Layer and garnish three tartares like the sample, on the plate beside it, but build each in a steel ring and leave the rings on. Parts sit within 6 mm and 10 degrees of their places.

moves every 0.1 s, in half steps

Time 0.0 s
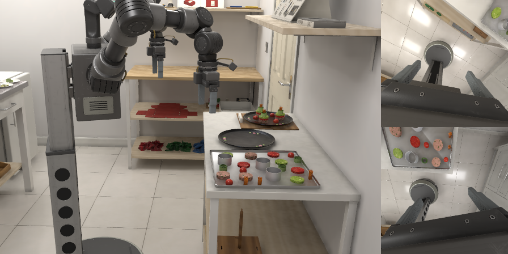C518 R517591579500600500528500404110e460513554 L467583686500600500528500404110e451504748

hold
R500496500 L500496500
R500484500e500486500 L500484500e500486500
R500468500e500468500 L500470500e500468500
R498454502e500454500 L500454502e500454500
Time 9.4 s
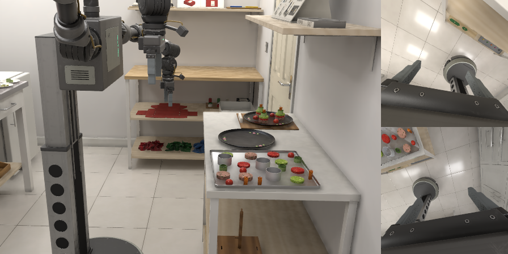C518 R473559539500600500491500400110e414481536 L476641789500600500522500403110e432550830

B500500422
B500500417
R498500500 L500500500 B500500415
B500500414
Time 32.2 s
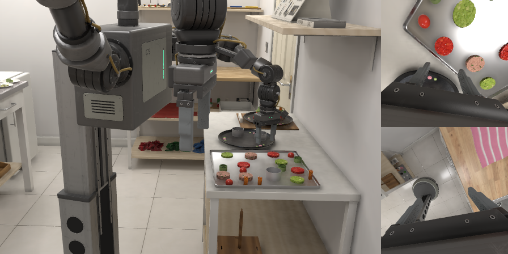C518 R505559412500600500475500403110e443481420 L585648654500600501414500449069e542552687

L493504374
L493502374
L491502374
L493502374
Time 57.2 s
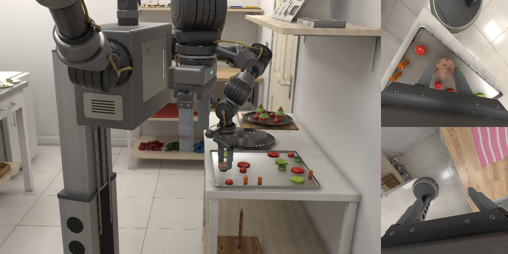C518 R505559412500600500475500403110e443481420 L536651596500600500455500589047e567557643

L533478611500480500497e450460645
L535490621500476500496
L537494623500474500509
L535496621500474500500
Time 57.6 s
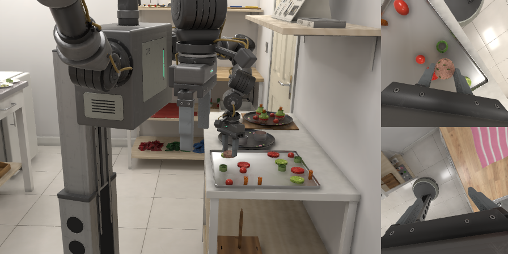C518 R505559413500600500475500403110e443481420 L543648619500600500442500581046e555551672

L538494620500474500497
L536496617500474500509
L536496619502474500500
L535496621502474500500
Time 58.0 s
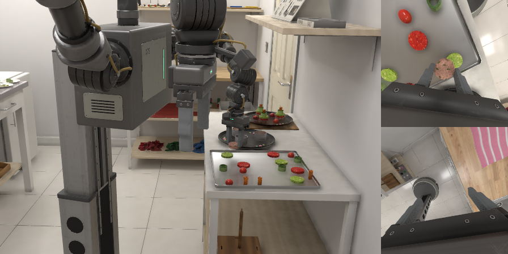C518 R504559412500600500474500403110e443481420 L551647645500600500427500568046e534548693

L537496621500476498500
L537496621500474498500
L538496620500474498500
L535496611502474500500
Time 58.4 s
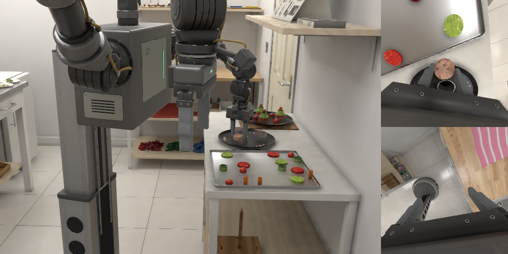C518 R504559412500600500475500403110e443481420 L558646669500600499416501554046e519547703

L532496603502474500500
L524496582502478500500
L517498559500482500500
L512498536500488500500
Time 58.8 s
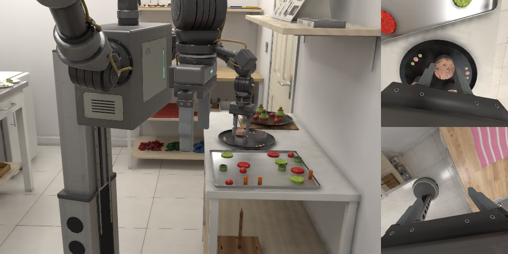C518 R505559412500600500475500403110e443481420 L562645683500600500410500543046e514546705

hold
hold
hold
hold
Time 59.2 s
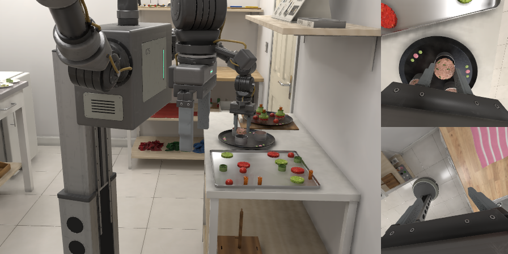C518 R505559412500600500475500403110e443481420 L563645685500600500409500541046e514546705

L500514500
L500528500
L498534500
L500526500500500500513
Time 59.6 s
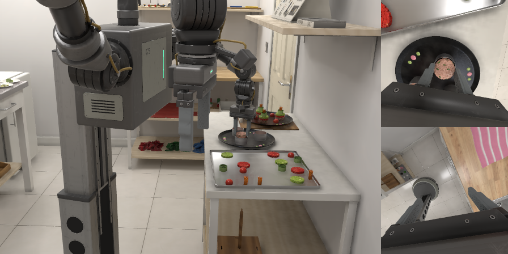C518 R505559412500600500475500403110e443481420 L563650685500600500409500541046e516547705

hold
L500504500
hold
L500498500
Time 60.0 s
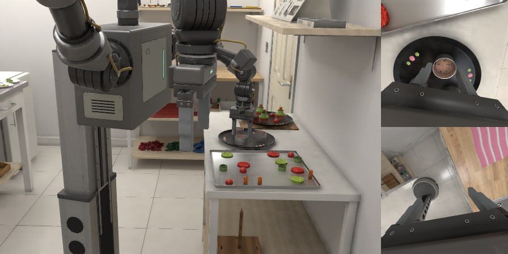C518 R505559412500600500475500403110e443481420 L563651685500600500409500541059e516548704

L502484496
L509470489
L526472469500494498503e525488491
L547482447500486500500
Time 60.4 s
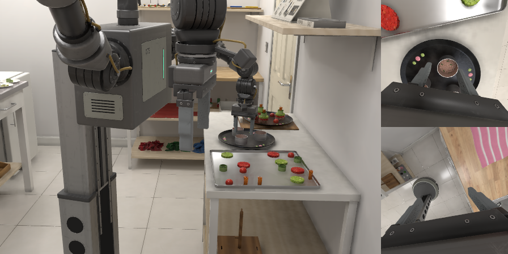C518 R504559413500600500475500403110e443481420 L566647681500600500408500539062e517546704

L563494429500476500500
L570502420500468500500
L571506416500464500500e588500442
L573506416500464500500e589502434
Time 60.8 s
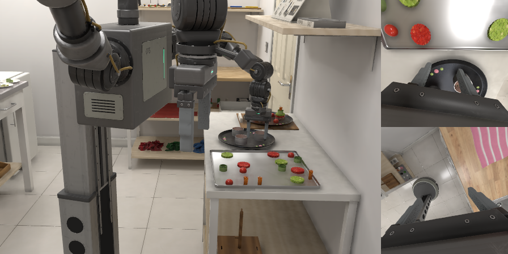C518 R505559412500600500474500403110e443481419 L577647668500600500402500521062e533546695

L570506420500464500500
L566510421500464500500
L554516434500464500500
L543524449500466500500
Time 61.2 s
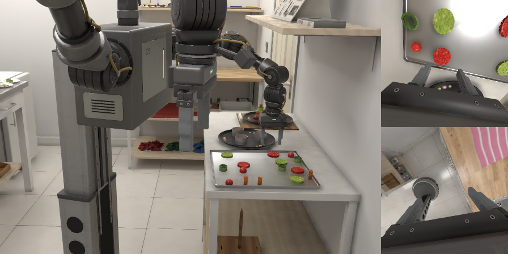C518 R505559412500600500475500403110e443481420 L591650652500600500400500494062e547548682

L526528473500470500500
L509528491500478498500
L500518502500488498500
L498508502
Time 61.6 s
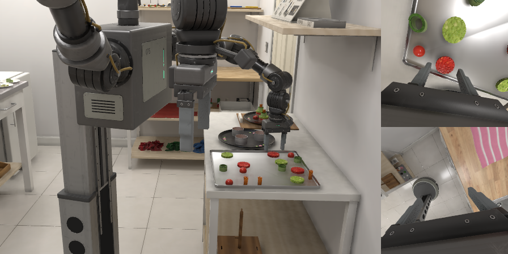C518 R505559412500600500475500403110e443481420 L594654650500600500402500481062e550552677

hold
hold
hold
L498514498
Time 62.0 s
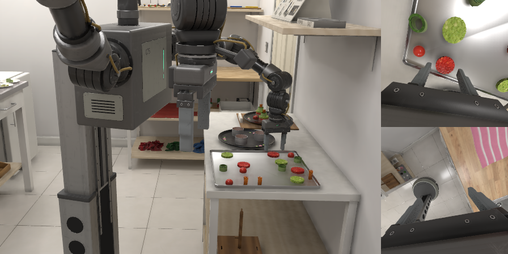C518 R505559412500600500475500403110e443481420 L594654649500600500402500481062e550552678

L498528498500500500497
L496534500
L500526500
L500516500500500500497
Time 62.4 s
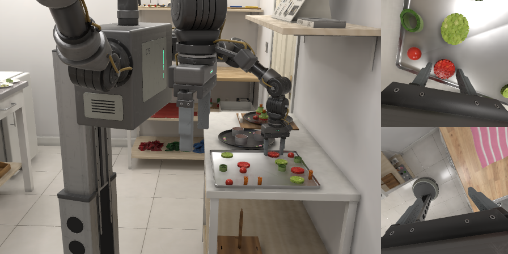C518 R505559412500600500475500403110e443481420 L593660649500600500402500481056e551555676

hold
hold
L498498500500500500497
hold
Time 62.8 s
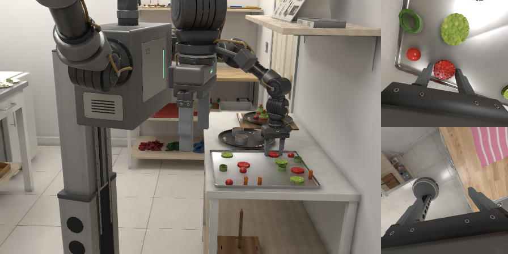C518 R505559412500600500475500403110e443481420 L593660649500600500402500481053e551556676

L500500502500500500497
hold
L500500500500500500497
L500500500
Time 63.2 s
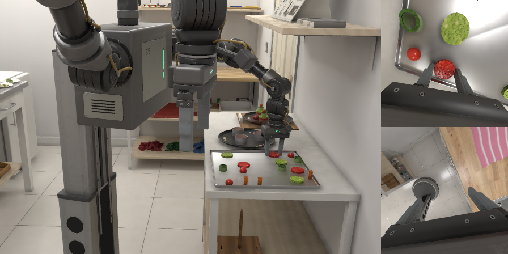C518 R505559412500600500475500403110e443481420 L593660649500600500402500481049e551556676

L500496500
L500476502500500500497
L497452510
L484438534500496500500
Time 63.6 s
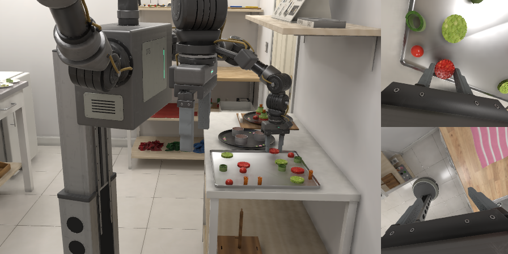C518 R505559412500600500475500403110e443481420 L593655650500600500402500481046e550553678

L468440565500492500497
L454458593500488500500e437470569
L449478607500486500500e429478568
L444494614500484500500
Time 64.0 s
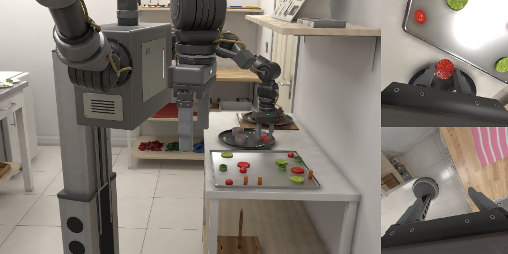C518 R504559412500600500475500403110e443481420 L584647668500600500404500473044e539547690

L446500614500484502497
L446500614500482502496
L446500612500482500500
L446498612500482500500
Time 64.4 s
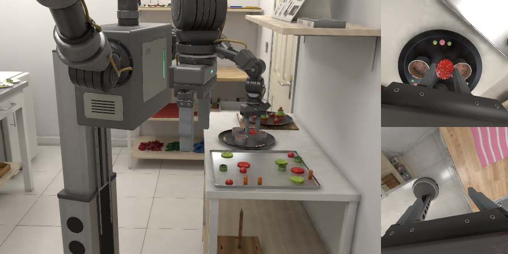C518 R505559412500600500475500403110e443481420 L573647690500600500408500462041e524547700

L446498610500484500500
L451500601500484500500
L459500586502484500500
L470500565502486500500
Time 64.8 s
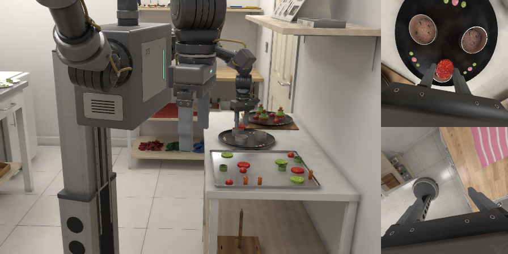C518 R504559412500600500475500403110e443482420 L564647709500600500412500452041e512547706

L480498544502490500500
L489500523500494500500
hold
L498500500
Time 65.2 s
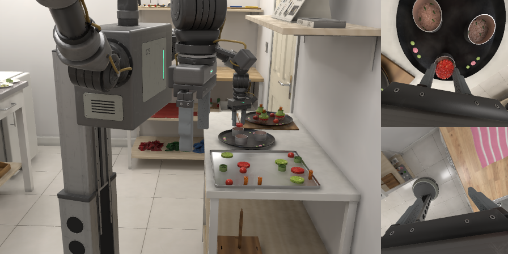C518 R505559412500600500475500403110e443482420 L562647713500600500414500449041e510547707

hold
hold
L500510500
L498518502
L498522502
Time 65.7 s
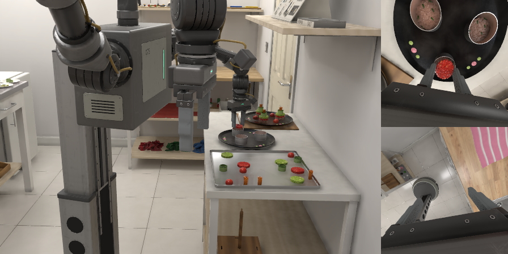C518 R505559412500600500475500403110e443481420 L562649714500600500414500449041e511547707

L500518500500500500519
hold
hold
hold
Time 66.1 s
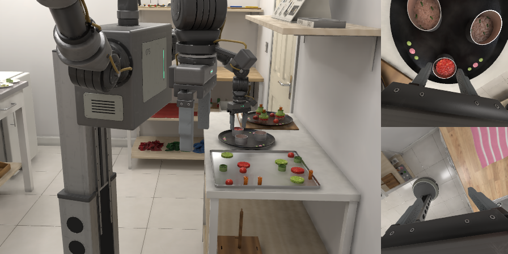C518 R505559412500600500475500403110e443481420 L562651713500600500414500449060e512548706

L500496500
L500480498
L499466488
L499468458
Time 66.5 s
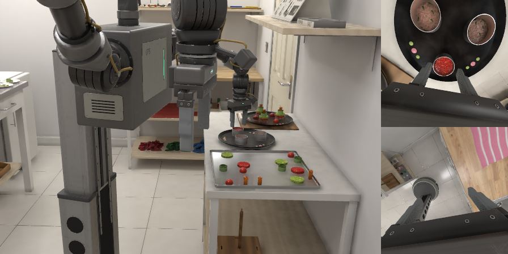C518 R505559412500600500475500403110e443481420 L562647712500600500414500449060e510547707

L495482425500500500503
L494496399
L494506384
L495510376
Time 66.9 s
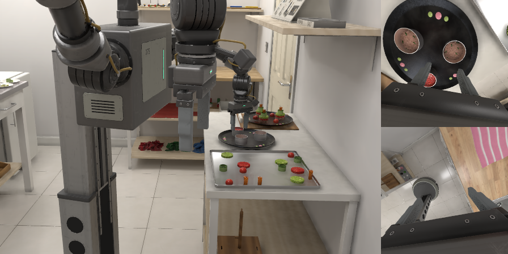C518 R504559412500600500474500403110e443481420 L561647692500600500414500449063e510546707

L495512378
L495512378e551502478
L495512378e560502473
L493512376e569504464
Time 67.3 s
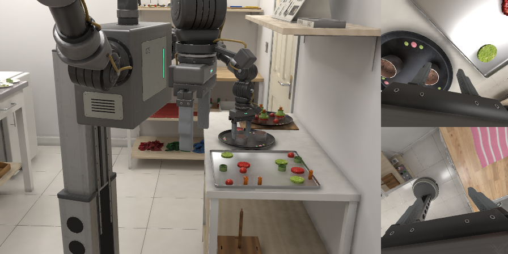C518 R504559412500600500474500403110e443481419 L560649668500600500414500449063e519547703

L493512378e576510455
L495510378
L495512378
L493512378
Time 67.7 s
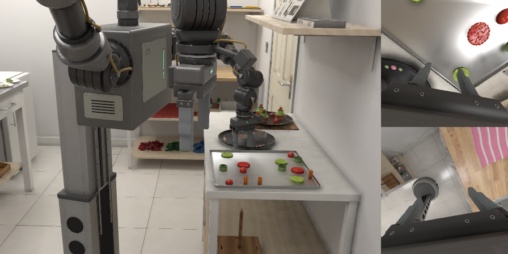C518 R505559412500600500475500403110e443481420 L559651645500600500414500449063e535549693

L493512380
L493510392e576514421
L495508407
L496504431
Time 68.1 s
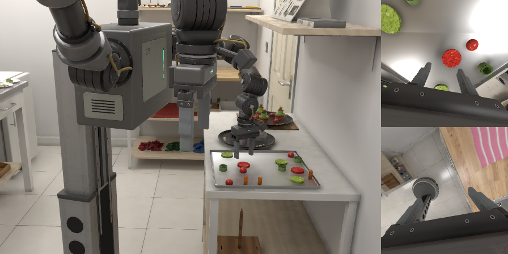C518 R505559412500600500474500403110e443481420 L558653626500600500414500449063e550553678

L498504453
L499502478
hold
hold
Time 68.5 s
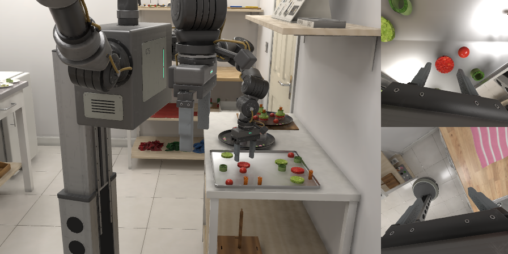C518 R505559412500600500475500403110e443481420 L558654620500600500414500449063e554554673

L500500500
hold
L500508500
L500524500
L500536500500500500497
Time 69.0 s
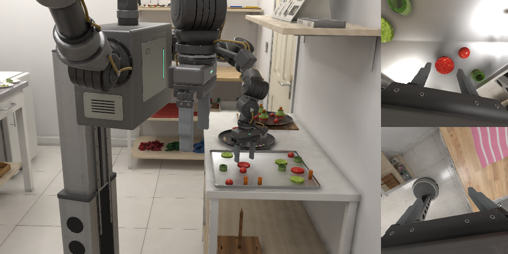C518 R505559412500600500475500403110e443481420 L558654620500600500414500449063e554555673

L498536500
L500524500
L500510502500500500497
hold
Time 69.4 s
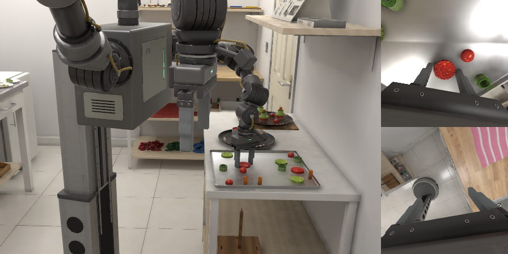C518 R505559412500600500475500403110e443481420 L558661620500600500414500449057e554559672

L498498500500500500497
L500500500
L500500500500500498497
hold
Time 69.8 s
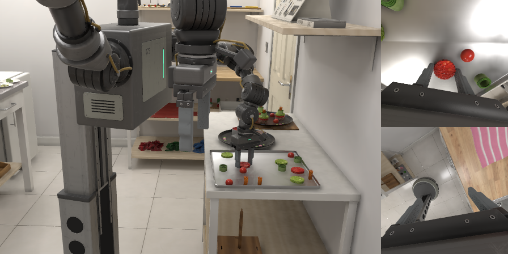C518 R505559412500600500475500403110e443481420 L558660620500600500414500449051e554559672

L498500500500500500497
hold
hold
L500490500500500500497
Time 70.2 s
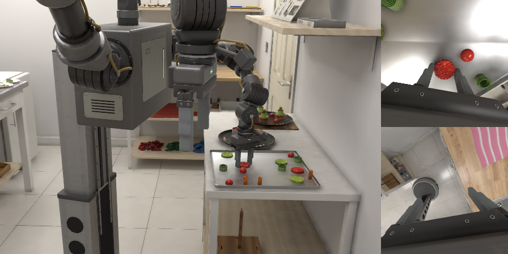C518 R505559412500600500475500403110e443481420 L558660620500600500414500449049e554559672

L500470500
L506456513
L515458538500500500497
L524470567
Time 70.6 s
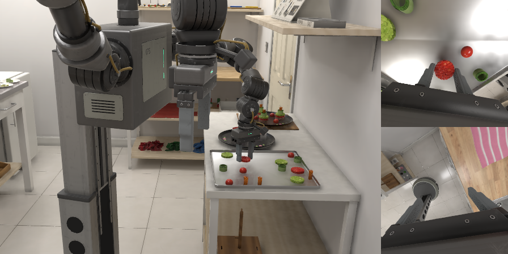C518 R505559412500600500475500403110e443481420 L559654623500600500414500449046e552554675

L533482591e450472564
L538488603e446474562
L541492608500500500497
L541492608500500500496
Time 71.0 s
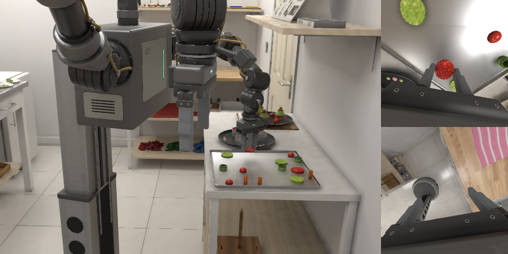C518 R505559412500600500475500403110e443481420 L565651639500600500414500449044e541550687

L541492606500500500508
L541492606
L541492606502500498508
L541492608
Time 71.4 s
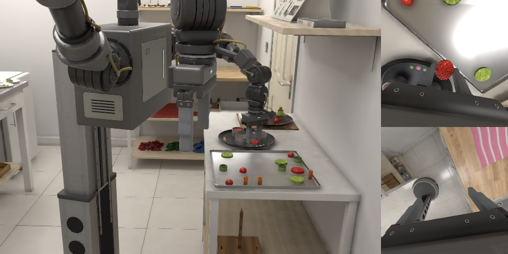C518 R505559412500600500474500403110e443481420 L574650662500600500414500449042e533548694

L541494608
L539494608e491492507
L539494606e498492500
L536492597e511494495
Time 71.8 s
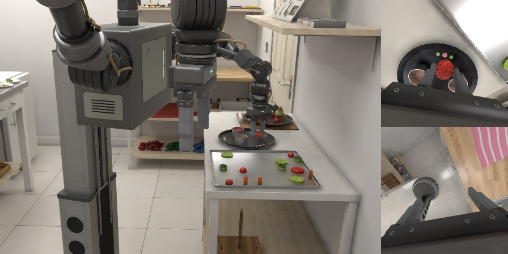C518 R505559412500600500475500403110e443481420 L581648683500600500414500449041e531547696

L532494587
L526496568
L518498549
L512496530
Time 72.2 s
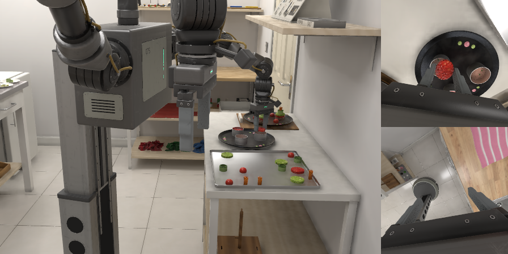C518 R505559412500600500474500403110e443481419 L586648697500600500414500449041e533547694

hold
hold
hold
hold
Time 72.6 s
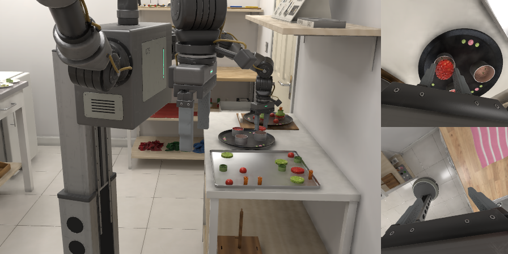C518 R505559412500600500475500403110e443481419 L587647699500600501414500449041e534547694

L500510500
L500520500
L500524500
L498518500500500500519
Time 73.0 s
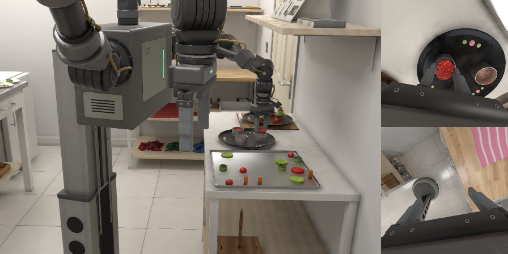C518 R505559412500600500475500403110e443481419 L587650699500600500414500449041e535549693

L500510500
hold
hold
L498496500
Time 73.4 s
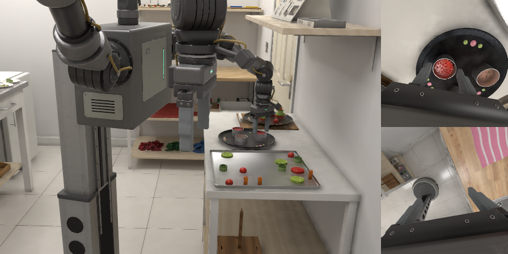C518 R505559412500600500475500403110e443481419 L587651699500600500414500449060e535549693

L500480496
L501466488
L509466459498496500500
L515482427500494500503
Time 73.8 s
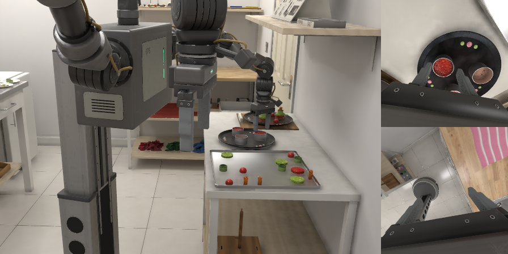C518 R505559412500600500475500403110e443481419 L588647696500600500414500448060e534547694

L524496400500492500500
L528506387500490500500
L529510383500488502500e546504457
L529512381500486502500e553502448
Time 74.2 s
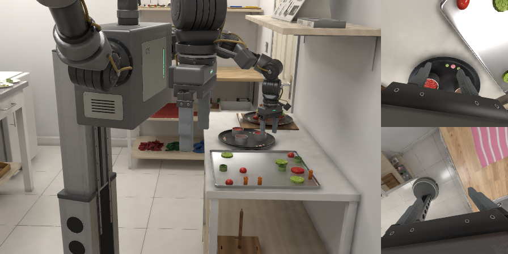C518 R505559412500600500475500403110e443481420 L593647676500600500418500443063e541548688

L529510381500486500500
L527510380498488500500
L527510380498488500500
L527512382500488500500
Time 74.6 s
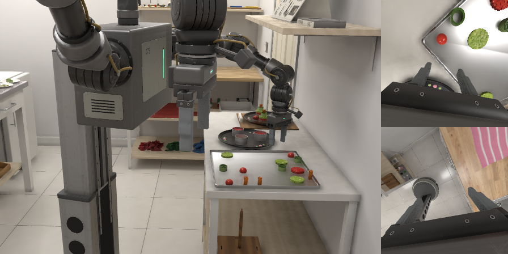C518 R505559412500600500475500403110e443481420 L598649655500600500423500437063e551550677

L529510383500486500500
L527512380500488500500
L529510381500488500500
L527510382500488500500e541512410
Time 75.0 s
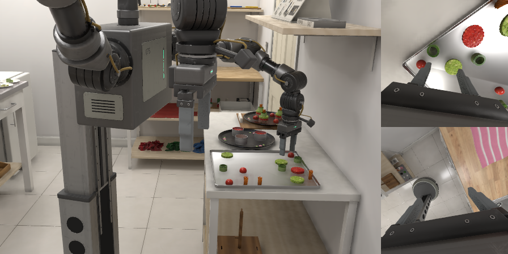C518 R505559412500600500475500403110e443481420 L603651632500600500429500430063e561554661

L525510396500486500500e537510412
L521508410500488500500
L516506433500490500500
L510504455498492500500
